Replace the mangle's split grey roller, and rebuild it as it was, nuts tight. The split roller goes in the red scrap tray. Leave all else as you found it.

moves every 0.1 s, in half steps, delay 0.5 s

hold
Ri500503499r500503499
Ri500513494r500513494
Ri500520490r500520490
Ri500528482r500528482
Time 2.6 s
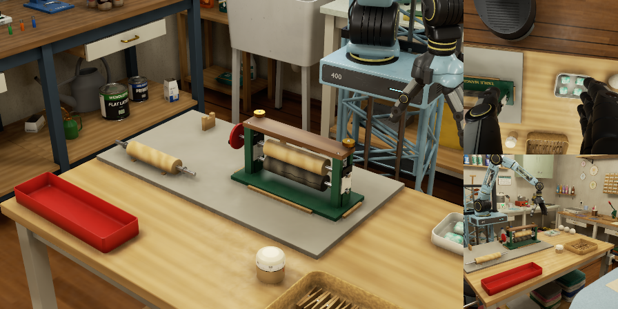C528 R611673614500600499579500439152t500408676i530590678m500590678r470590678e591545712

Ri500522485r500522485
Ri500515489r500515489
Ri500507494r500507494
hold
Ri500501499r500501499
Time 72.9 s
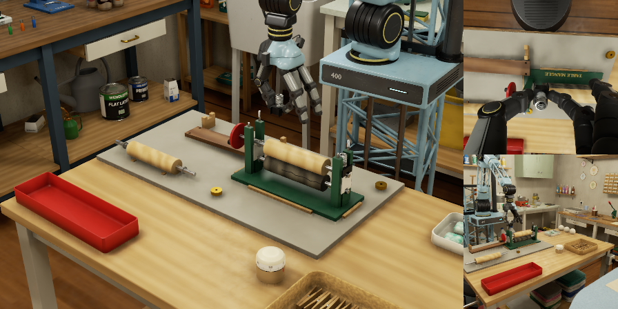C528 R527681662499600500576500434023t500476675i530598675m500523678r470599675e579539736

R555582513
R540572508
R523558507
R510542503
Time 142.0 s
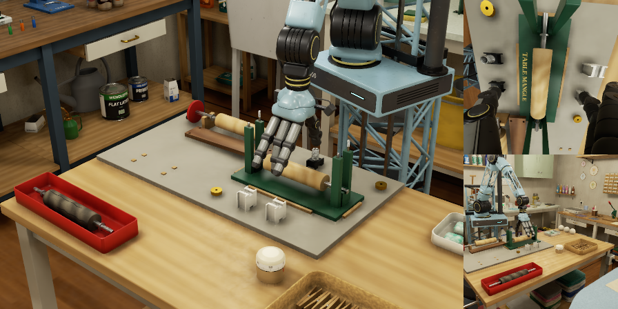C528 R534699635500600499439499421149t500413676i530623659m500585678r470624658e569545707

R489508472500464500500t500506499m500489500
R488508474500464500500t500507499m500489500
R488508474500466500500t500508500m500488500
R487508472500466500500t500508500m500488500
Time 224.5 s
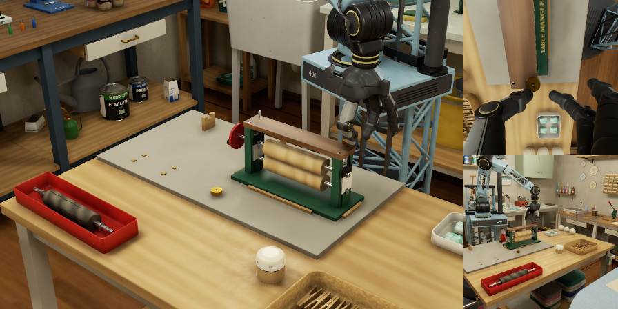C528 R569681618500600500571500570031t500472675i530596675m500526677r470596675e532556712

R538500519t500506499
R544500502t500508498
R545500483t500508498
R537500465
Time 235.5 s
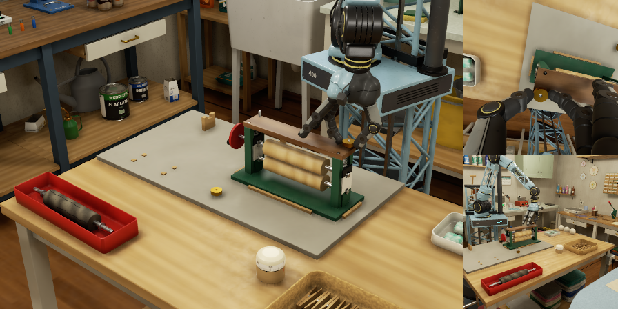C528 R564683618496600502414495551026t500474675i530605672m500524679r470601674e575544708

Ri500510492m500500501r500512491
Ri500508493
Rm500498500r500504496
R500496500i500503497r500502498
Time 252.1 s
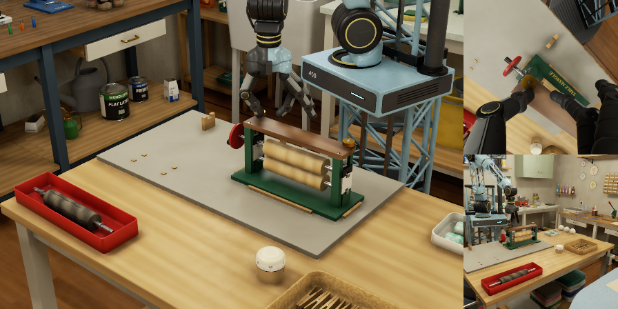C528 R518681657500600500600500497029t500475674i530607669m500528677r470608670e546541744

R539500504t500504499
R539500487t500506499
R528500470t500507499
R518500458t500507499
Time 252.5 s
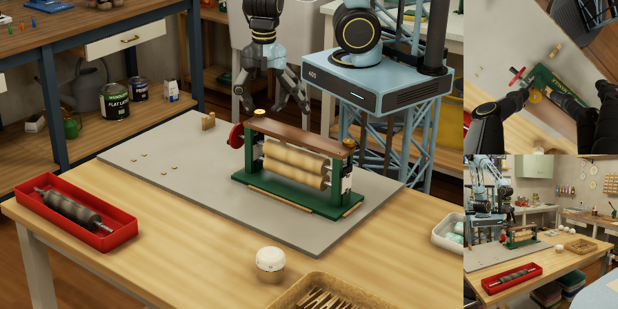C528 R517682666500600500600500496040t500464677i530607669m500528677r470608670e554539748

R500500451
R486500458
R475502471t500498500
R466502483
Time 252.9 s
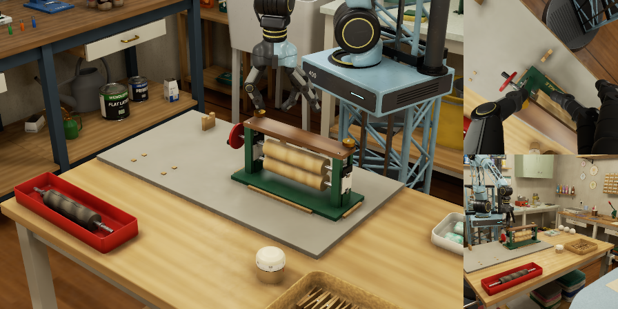C528 R524682667500600500600500495040t500465676i530607669m500528677r470608670e559538748

R460500500t500494501
R462500515t500493502
R471502532t500491502
R481504538t500491502
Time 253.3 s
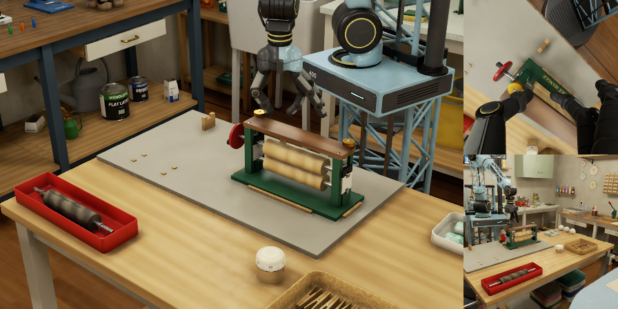C528 R525682659500600500600500496031t500474675i530607669m500528677r470608670e552540744

R486508531t500492502
R486510514
R488506504t500498501
R494502500t500502500i500507496r500506496
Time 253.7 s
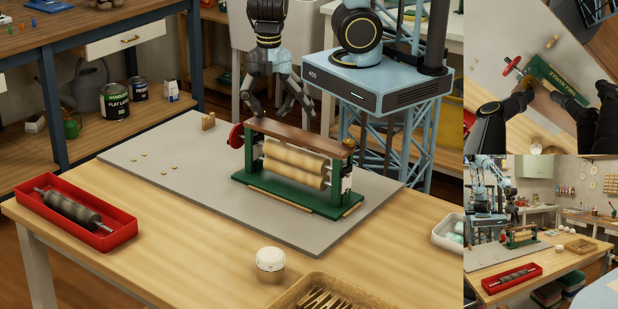C528 R518681657500600500600500497029t500475674i530607669m500528677r470608670e546542744

Rt500503500i500511493m500501501r500511492
R499500502i500512492r500513490
Ri500510492r500510492
Rr500507494
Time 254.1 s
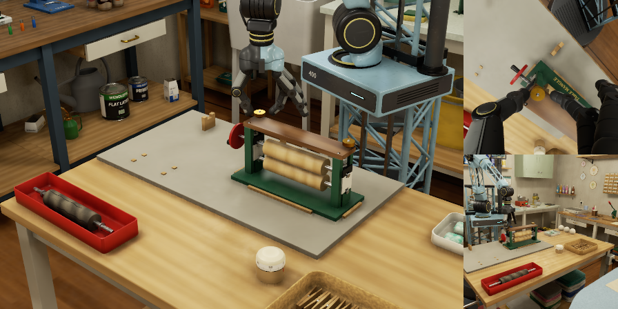C528 R514682662500600500600500496039t500466676i530607669m500528677r470608670e546541746

Rt500502500i500504496m500498500r500505496
Rt500506500i500504496m500495500
R498500499500502500500m500495500r500501499
Rt500506500m500495500
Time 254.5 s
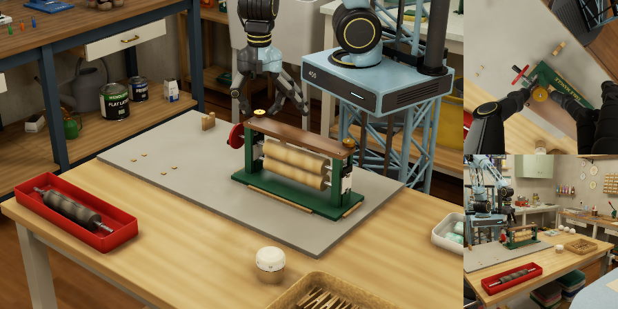C528 R513683662500600500600500496038t500468676i530617663m500529678r470617663e546541746

R500500500500506500500t500506500m500495500
R502500501500518500500t500504499i500504496m500494498
R500500500500534500500t500511496i500501499m500482493r500495504
R500500500500558500500t500518492i500498502m500472487r500493506
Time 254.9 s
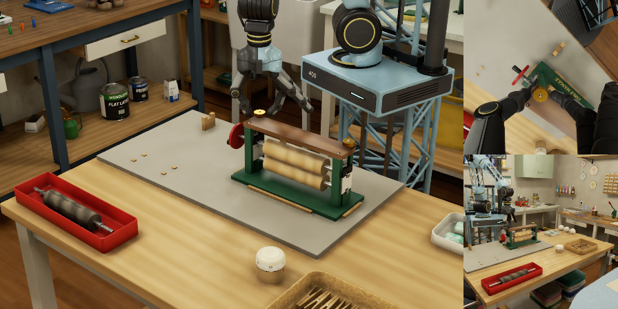C528 R513683662500600500600500496032t500471676i530620661m500527678r470625656e546541746

R500500500500580500500t500521491i500494504m500469486r500493506
R500498500500592500500i500493505m500469486r500492506
R500498500500594500500t500520492i500493505r500492506
R500498500498594499500i500492505r500492506
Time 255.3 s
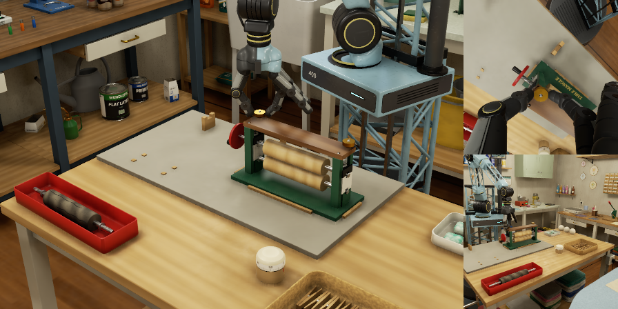C528 R513683662500600500599500489026t500474677i530620661m500524679r470624657e547541746

R500500500496596499500i500492505r500492505
R500500500496594499500i500493504m500470487r500492505
R500500500496590499500i500493504r500492505
R502500501497586501500i500494503r500492505
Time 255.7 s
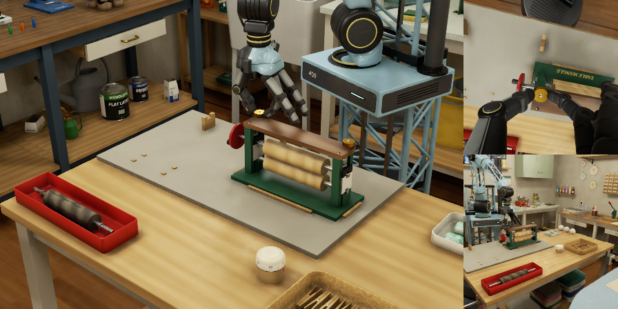C528 R513683662500600500580500440022t500477675i530614666m500522677r470617663e551540743

R502500501497584501500
R502500501497584501500i500496502r500496502
R499500502500584500500i500496502
R500500500500582500500
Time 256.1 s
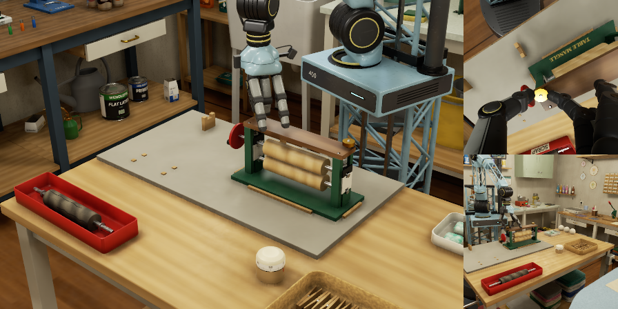C528 R513683662500600497521497402021t500477675i530605671m500522677r470607670e556539740

R500500500500582500500i500497501r500499500e503500497
R500500500500582500500
R500500500500582500500i500498500r500498501
R500500500500576500500r500497501
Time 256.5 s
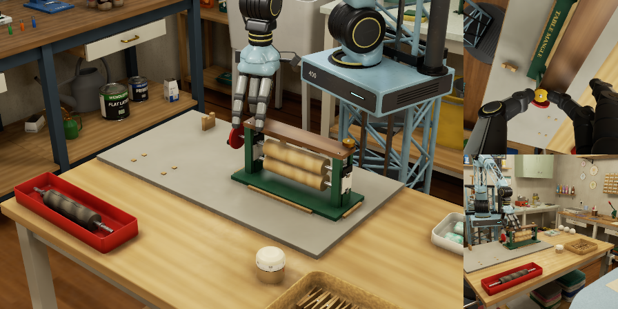C528 R513683662497600496452495412021t500477675i530599675m500521677r470599675e561538739

R500500500500568500500
R500500494500544500500
R501500492
hold
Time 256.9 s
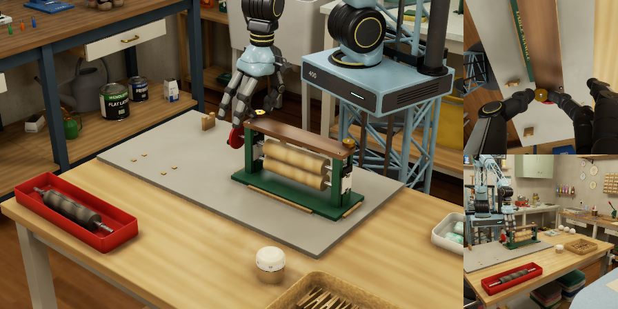C528 R513683662496600498411496454022t500476675i530595676m500522677r470598675e562538737

hold
Rt500511496m500483494
Rt500501500m500498500
Rt500499500m500501500
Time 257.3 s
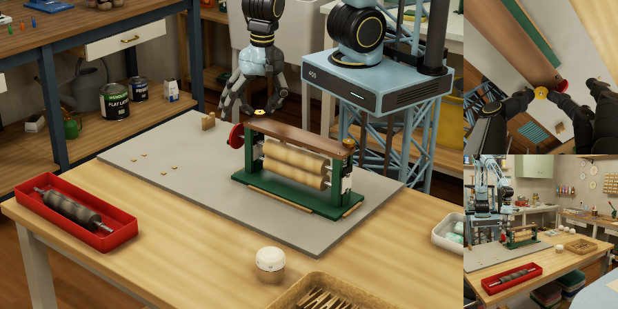C528 R513683663496600500400496493021t500476675i530594676m500521678r470594676e563538736

hold
Rt500499500
Rm500500499
Rt500495500i500502499m500504500r500502499
Rt500490500i500514493m500509500r500515492
Rt500487500i500517491m500513500r500520489
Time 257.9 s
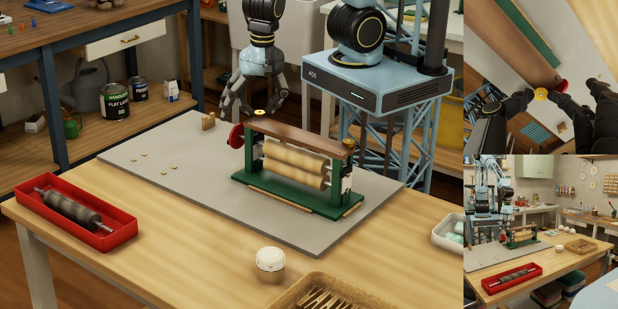C528 R513683663496600500400496493024t500475676i530594676m500523678r470594676e563538736

Rt500487500i500521488m500512500r500520488
Ri500515490m500509500r500516489
Rt500494500i500513491r500511491
Ri500508493m500503500r500507494
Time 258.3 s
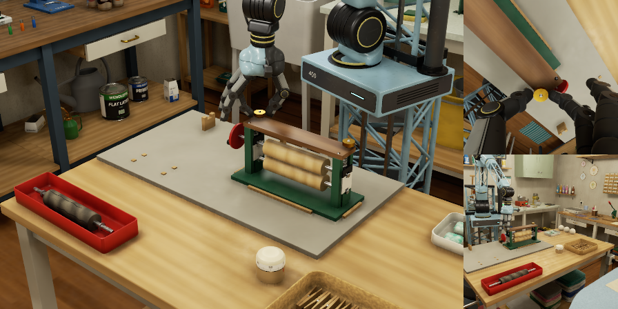C528 R513683662496600500400496493030t500472676i530595676m500525678r470595676e563538736

Rr500503497
R499490502i500503497r500505496
R501470503
R508446507
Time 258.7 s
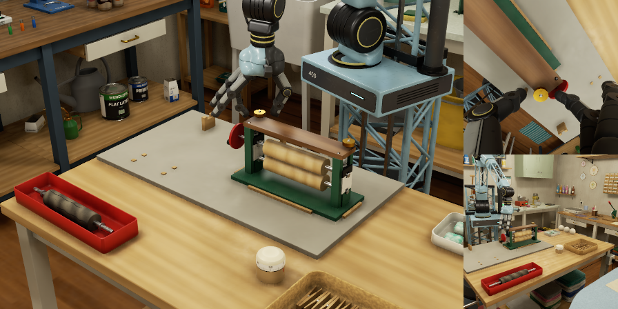C528 R513683662496600500400496493057t500459676i530619662m500539678r470621660e563538736

R522426515r500501499
R536416524
R542414531
R537430527
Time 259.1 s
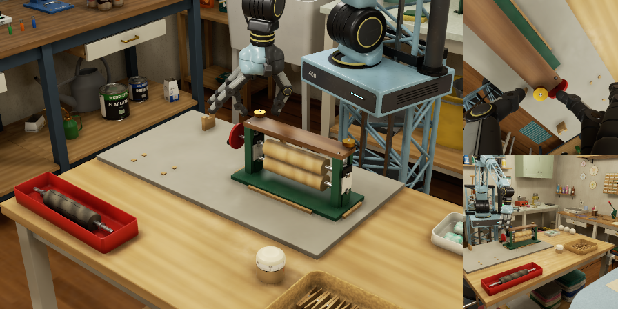C528 R513681662496600500400496492059t500458676i530624657m500540678r470623659e563538736

R527460519
R515486512
R506498507
hold
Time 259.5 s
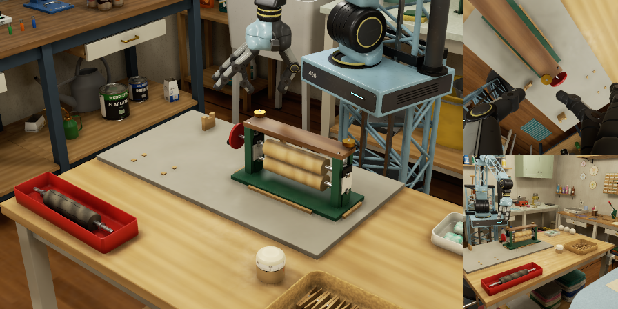C528 R518665666495600499400495493059t500457676i530624657m500540678r470625657e577535744

hold
hold
hold
hold
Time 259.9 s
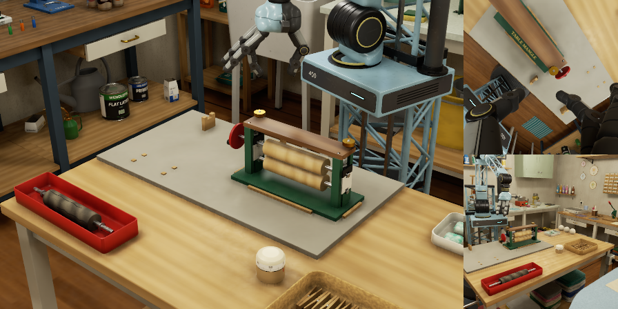C528 R523658670495600499400495492059t500457676i530624657m500540678r470625657e590534750

hold
hold
hold
hold
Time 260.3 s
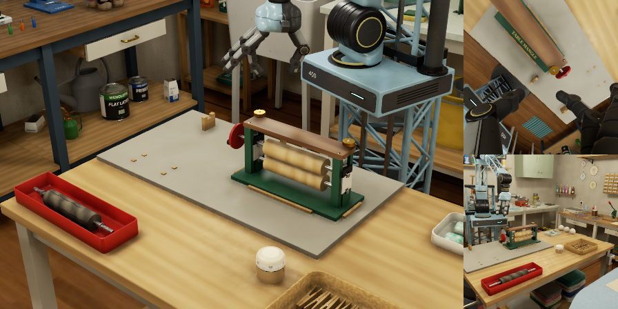C528 R524658670496600500400495492059t500457676i530624657m500540678r470625657e590534750

hold
hold
hold
hold
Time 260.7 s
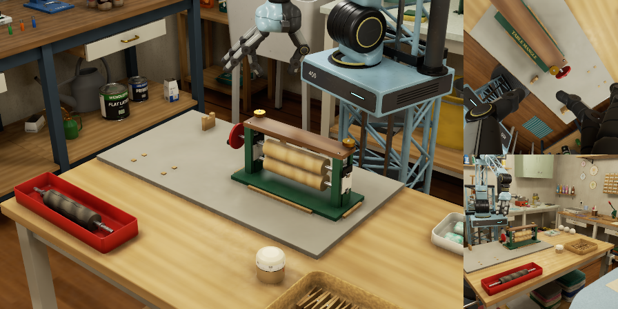C528 R524658670496600500400496492059t500457676i530624657m500540678r470625657e590534750

hold
hold
hold
hold
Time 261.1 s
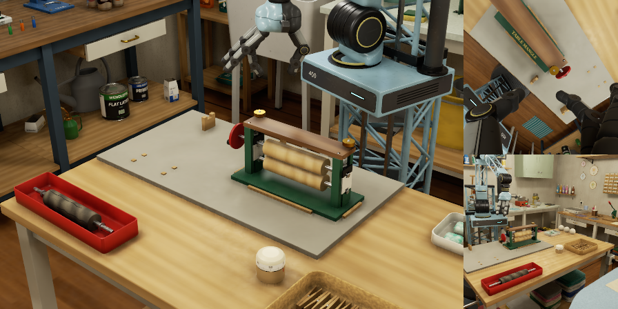C528 R524658670496600500400496492059t500457676i530624657m500540678r470625657e590534750

done
